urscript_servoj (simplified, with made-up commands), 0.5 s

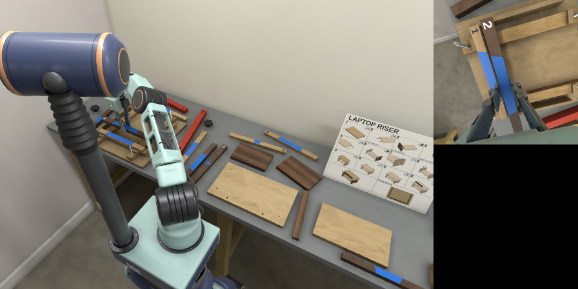R joints -45 66 36 44 -34 77 -20, 395 573 116, 1 -1 -100, 100 -1 1, 25. Torso joints 402. Base. Camera -327 -310 991, 65 34 -68, 48 -88 2
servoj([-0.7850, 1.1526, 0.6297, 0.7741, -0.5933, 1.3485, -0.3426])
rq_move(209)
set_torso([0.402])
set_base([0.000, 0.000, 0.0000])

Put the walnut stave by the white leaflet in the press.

rq_move(227)
set_base([0.000, 0.015, 0.0000])
